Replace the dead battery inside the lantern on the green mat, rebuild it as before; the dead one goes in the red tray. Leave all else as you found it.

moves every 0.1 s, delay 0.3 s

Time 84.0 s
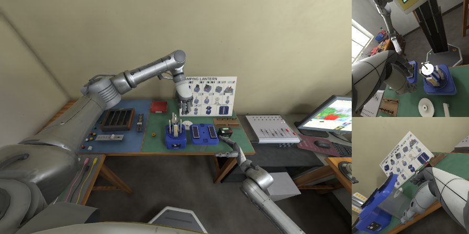C546 R561654340411519542542501591104t509489633i525611635m507613635r489613632e615631212 L506608368501600502457499591028t515473634i526428635m506429635r489456571e428564342 E508546

L492506494499507501500t500498501r500500501e499497500
L496503497t500499500i500501500m500501500
L498500498t500493499i499504499m500504499r500500498
Lt500499500i499500500m501500500r500501500
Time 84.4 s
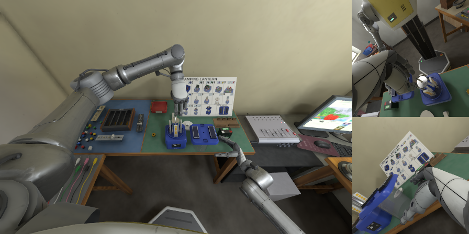C546 R561654340411519542542501591104t509489633i525611635m507613635r489613632e615631212 L499604360500600501478499598023t515470634i526431635m506431635r490456571e424560342 E508546

Lt500499500i500499500r500500501
Lm500498501r500500501
Lt500501500
L499500499500502500500t500500501
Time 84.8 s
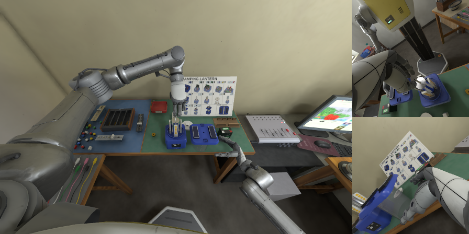C546 R561653340411519542542501591104t509489633i525611635m507613635r489613632e615631212 L498604359500600500481500598017t516467634i525434635m506434635r489456570e423559342 E508546

L499500499500504500500e504495501
L499501499500508500500t500499500e507489502
L499502500500512500500e509485502
L499503499500515500500e514486503
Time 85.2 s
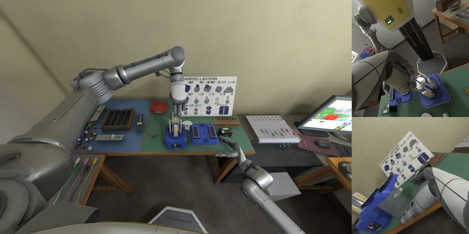C546 R561653340411519542542501591104t509489633i525611635m507613635r489613632e615631212 L498605359500600500483500598020t516468634i525432635m507432636r489457572e424559342 E508546

L499503499500517500500e515484503
L499504499500518500500e515485504
L499503499500517500500e516486502
L499507499501513500500e512489501
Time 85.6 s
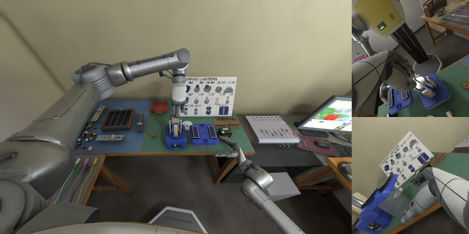C546 R561654340411519542542501591104t509489633i525611635m507613635r489613632e615631212 L498606359500600500501500600019t516467634i525432635m507432636r489457571e427554343 E508546

L498515499501508500500e509498502
L498520499e506505502
L499520499
L499519499
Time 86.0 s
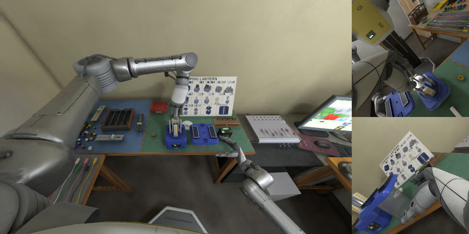C546 R561654340411519542542501591104t509489633i525611635m507613635r489613632e615631212 L498609359500600500522500598019t516467634i525432635m507432636r489457571e432548344 E508546

L499520499
L499516499500490499500
L499516501500473499500
L499516502500457499500i500497502
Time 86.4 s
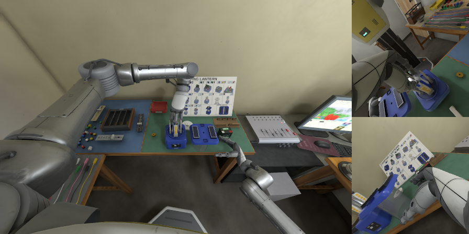C546 R561654340411519542542501591104t509489633i525611635m507613635r489613632e615631212 L498617359500600500524500597019t516467634i525432635m507432635r489457571e433551344 E508546

L499515502501446500500t501493499m500499501
L498516502501440500500t501488497i499499501m500502500r500500497
L497516502501438499500t502483495i499501500m500504499e442503483
L497516501500439499500t502485496r500500497e445493481
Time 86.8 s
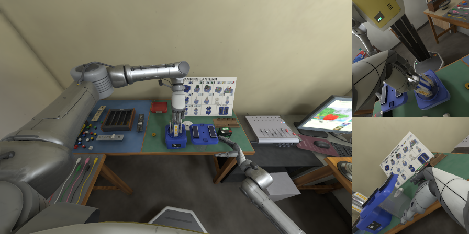C546 R561654341411519542542500591104t509489633i525611635m507613635r489613632e615631214 L498617360500600500482500598019t515470635i526435634m507434634r489457571e427553344 E508546

L497516501500441500500t501486496r500500497
L497516500501445500500t501485496r500500497
L497515499501453499500t501485496r500500497
L497515499500459499500t501484496r500499497
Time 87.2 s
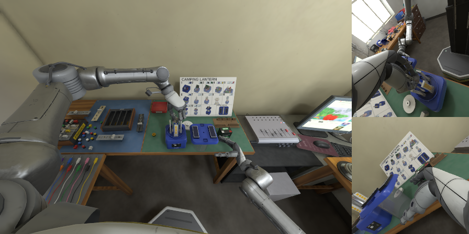C546 R561654341411519542542500591104t509489633i525611635m507613635r489613632e615631214 L499617361500600500413500550017t515468634i526433633m507437633r489457568e406551339 E508546

L498516498500460500500t501485496r500499497
L498516497500457500500t501486496r500499497
L498516498500454500500t501487497i499502501m500499501e496544497
L499516498499449500500t501488497r500499498e506544502
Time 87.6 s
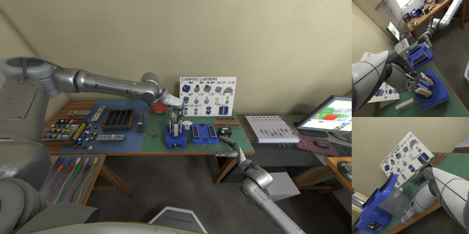C546 R561654341411519542542500591104t509489633i525611635m507613635r489613632e615631214 L498617361500600500401500485017t515468634i526433633m507437633r489456564e394544332 E508546

L499516498499443500500t501488497
L500516498499439501500t501489497i500501500m500499500r500499499
L500516498499439501500t501490498i500501501r500499499e549534519
L501515498499444501500t501491498i500500501m500498501
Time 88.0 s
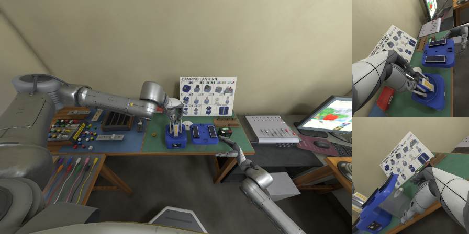C546 R561654341411520542542500591104t509489633i525611635m507613635r489613632e615631214 L499617361501600500425501434017t515468634i525433634m507437634r489455561e392556331 E508546

L501514497499451502500t501488497i500502500m500499500e550511517
L501506498499468502500t501488497e534491513
L501496498499486502500t501488497e517475509
L500493498t501486497i500504500m500502500e506477505
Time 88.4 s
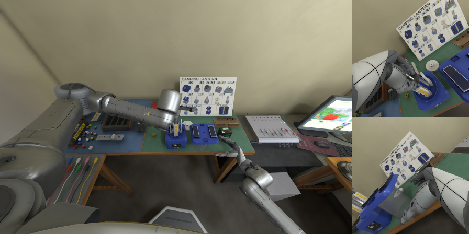C546 R561653341411519542543501591104t509489633i525611635m507613635r489613632e615631214 L498617361502600501508501400017t515468634i525433634m507436633r489454560e408567338 E508546

L499493499t501489497e502488502
Lt499507502i500497502m500496502r500502508
Lt498511502
Lt498510502
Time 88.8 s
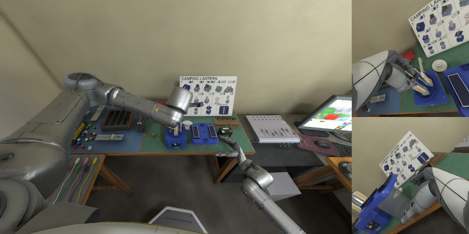C546 R561653340411520542543501591104t509489633i525611635m507613635r489613632e615630212 L498615359500600500528500404008t517460633i525434634m507437633r489454560e416559340 E508546

L499500499t499503500r500501505
hold
R499499499 L499499499t500499500
L499499499500501500500
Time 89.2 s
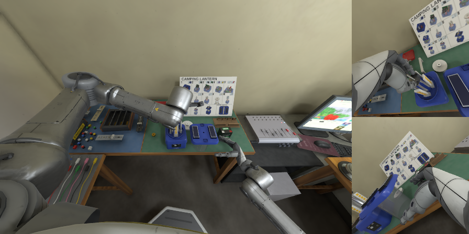C546 R561653340411519542542501591104t509489633i525611635m507613635r489613632e615631212 L498615359500600500528500404020t515468634i525432636m507432635r489456568e417559340 E508546

L499499500500514500500
L499498501500530500500
L497498501500545500500e455488485
L497499500499555499500
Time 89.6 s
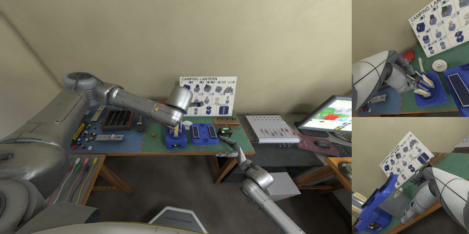C546 R561653340411519542542501591104t509489633i525611635m507613635r489613632e615631212 L498615359500600500526500403019t516467634i525432636m507432635r489457571e416559340 E508546

L498500499499560499500e453484479
L498500499500560499500
L499499499500555499500
L499499499499550498500e494462494
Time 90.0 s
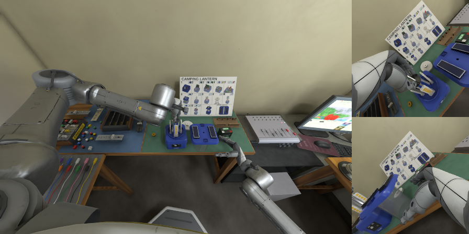C546 R561653340411519542542501591104t509489633i525611635m507613635r489613632e615631212 L498615360499600499460499408019t516467634i525432636m507432635r489457571e402555335 E508546

L500498500499545498500
L499497501500540498500
L499498501500537499500
L500498500500537500500e518497509
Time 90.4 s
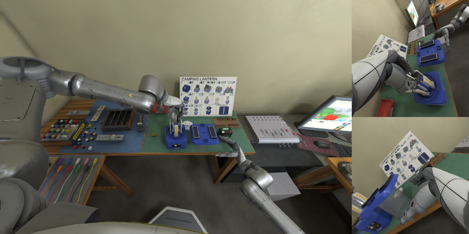C546 R561654340411519542542501591104t509489633i525611635m507613635r489613632e615631212 L498615359498600500407499462019t516467634i525432636m507432635r489457571e392544330 E508546

L501499499499542500500
L501499498499549500500e527530517
L500499497499555500500
L500498497499559501500e548522520
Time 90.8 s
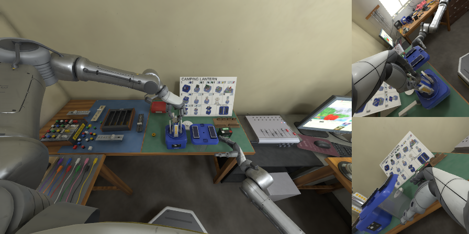C546 R561653340411519542543501591104t509489633i525611635m507613635r489613632e615631213 L498615360499600501401499517019t516467634i525432636m507432635r489457571e398534332 E508546

L501499498499560501500
L501499498499560501500e558512516
L500502498499557502500
L500503499500551502500e548504507
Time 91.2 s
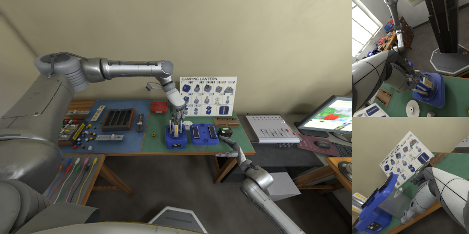C546 R561653340411520542543501590104t509489633i525611635m507613635r489613632e615631212 L498615360501600501443499582019t516467634i525432636m507432635r489457571e411544339 E508546

L499508499500535501500
L499512499500516501500
L498512499501494501500
L497512500501474501500
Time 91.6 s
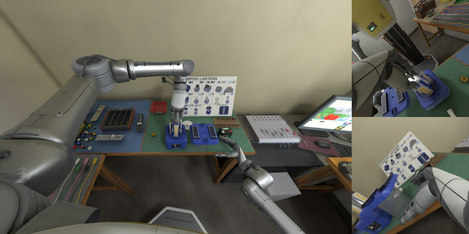C546 R561653340411519542543501591104t509489633i525611635m507613635r489613632e615630212 L498615360501600500516500599019t516467634i525432636m507432635r489457571e430547343 E508546

L497512501500457500500i501499500m500499500e468504497
L497511502500446500500i501497501e456502493
L497511501501441500500t501497499m500498501e448497488
L496511501501439500500i500497502e445493484
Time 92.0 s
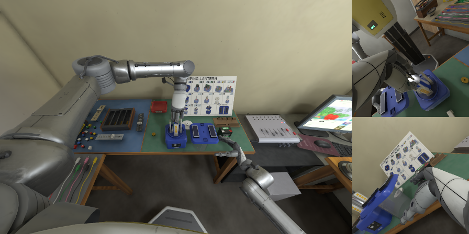C546 R561653341411519542542501591104t509489633i525611635m507613635r489613632e615631214 L498616360500600500499500600019t515469635i525434634m507433635r489457571e431548345 E508546

L496511501501440499500i500496502m500498502e450488483
L496511501501442499500t501496499e458480482
L496512500501448500500
L497512499500458500500i501495503e486471489
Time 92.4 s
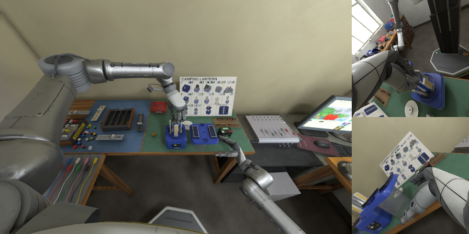C546 R561653341411519542542501591104t509489633i525611635m507613635r489613632e615631214 L499617360499600500425499566019t515469634i526434634m507433634r489457571e412546340 E508546

L497512499500465500500t501495500m500497502
L496512499500468501500e490496494
L497512497500467501500i500493502e484526496
L497513497500462501500t501494499
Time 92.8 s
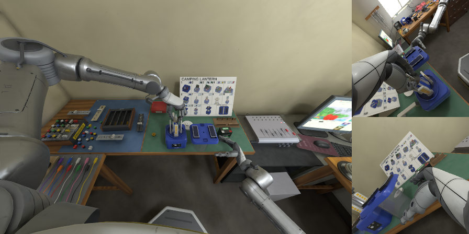C546 R561653341411519542542500591104t509489633i525611635m507613635r489613632e615631214 L499617361500600500401500510019t515469634i525434635m507433635r489457571e399534334 E508546

L497512498500458501500i500492502
L498512498499452501500t501494498i501492502m501497501
L499512498499445501500m501498501e519541512
L500512498499440501500e534533518
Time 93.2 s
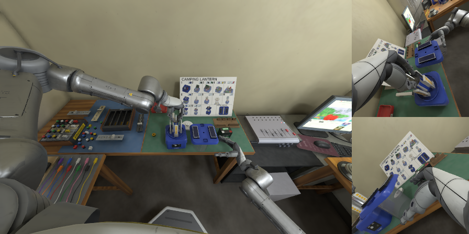C546 R561654341411519542542501591104t509489633i525611635m507613635r489613632e615631214 L498617360501600501410501456019t515468635i525434635m506432635r489457571e393538331 E508546

L500512499499439501500m501499501e547525522
L501512499499443501500i500492502e552521521
L501511499498450502500e550519517
L500505499498466502500t501494498i501491502e538503512
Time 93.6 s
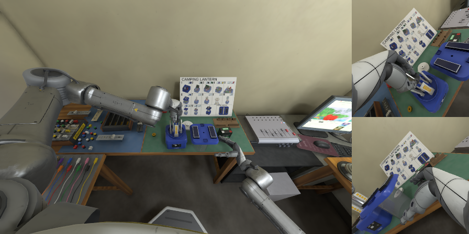C546 R561654341411519542542501591104t509489633i525611635m507613635r489613632e615631214 L498617360502600501468502405019t516468634i526433635m507431635r489457571e398553335 E508546

L499497499m500499502e520483507
L499494499499496501500i501491502e508483503
Lt500498500i501496501e503492501
Lt499503501i500505499m500501499
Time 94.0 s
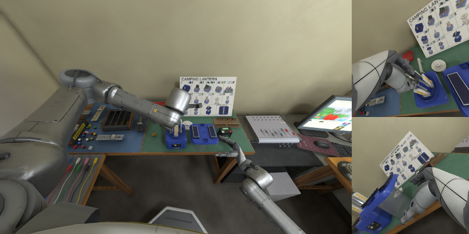C546 R561654341411519542542501591104t509489633i525611635m507613635r489613632e615631214 L498616360501600501524501403019t516468634i525433635m507431635r489457571e415557341 E508546

Lt499504501i499507498
Lm500501499
L499498500500512500500
L499498501500529500500
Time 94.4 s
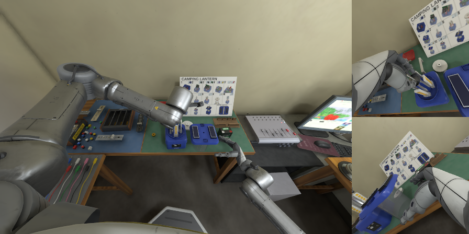C546 R561653340411519542542501591104t509489633i525611635m507613635r489613632e615631212 L498615359500600500528500404019t516464633i526426637m507431637r489457571e417552341 E508546

L498498500500544499500e458489485
L497499499499554499500
L497499499499559500500
L498499499500560499500e463481480
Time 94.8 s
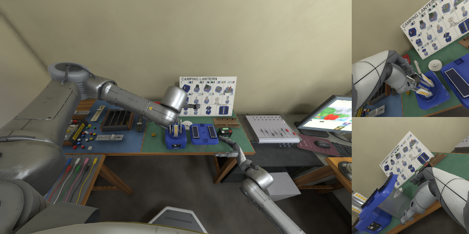C546 R561653340411519542542501591104t509489633i525611635m507613635r489613632e615631212 L498615359499600500501500400019t516467634i525431635m507432636r489457571e412551339 E508546

L499499500500556498500
L499498500500551498500
L500499499499546499500e511452498
L500497501500539499500
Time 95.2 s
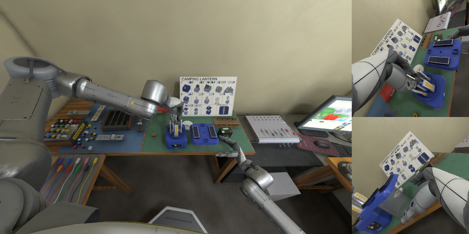C546 R561653340411520542542501591104t509489633i525611635m507613635r489613632e615631212 L498615359498600499434498425019t516467634i525432635m507432636r489457571e395545332 E508546

L500497502500532499500e520474504
L500497500500529499500e506511506
L500499498499533500500e502540510
L498499499499544501500e511549514
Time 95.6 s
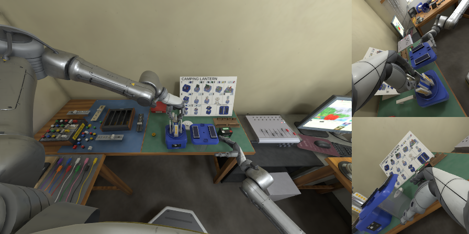C546 R561653340411519542543501591104t509489633i525611635m507613635r489613632e615631212 L498615360499600501401499487019t516467634i525432635m507432636r489457571e397527330 E508546

L499499499499554500500
L501499498499559500500
L502499498499560501500e553521520
L501500498500560501500e557510517
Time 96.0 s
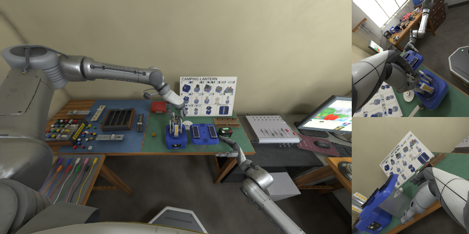C546 R561653340411520542543501591104t509489633i525611635m507613635r489613632e615631212 L498614360500600501409499541019t516467634i525432635m507432636r489457571e401538334 E508546

L500501499500559501500e559501514
L499503499500554502500
L499503500501545502500e540502505
L498508500501526502500
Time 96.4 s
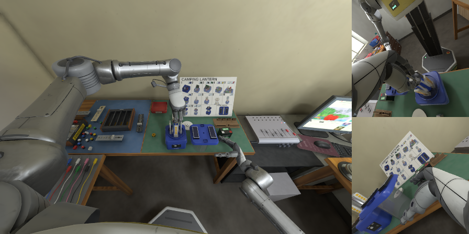C546 R561654340411519542542501591104t509489633i525611635m507613635r489613632e615630212 L498615359502600500472500596019t516467634i525432635m507432636r489457571e418547341 E508546

L498510500501506502500
L497509500501483501500
L497509500500464501500
L496509501500450500500t500500501
